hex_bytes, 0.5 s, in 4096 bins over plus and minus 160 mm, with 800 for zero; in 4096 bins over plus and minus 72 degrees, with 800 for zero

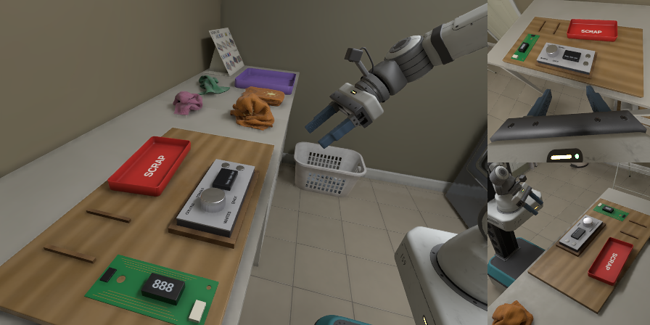R 180 226 508, -69 72 -12, -14 2 99, 68. Camera 1258, 4 52 85, 100 -7 0

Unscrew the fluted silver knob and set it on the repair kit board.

AC164EC977C351E84460E
